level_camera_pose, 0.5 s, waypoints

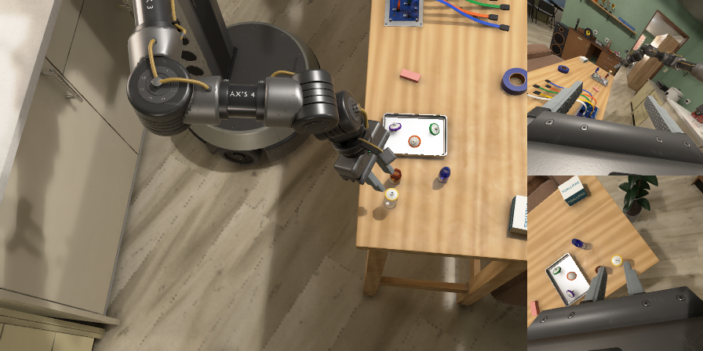R 82 1003 370, 42 88 -23, -50 1 -86, 30. L 190 879 1039, -7 7 -100, -95 -32 4, 110. Camera 1130, -14 92 36, 99 15 0
R520751342542588477450501414030 L548720510493507400405468504110

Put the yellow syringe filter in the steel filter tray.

R522755341540588476448500415030 L547720510493507400405468504110
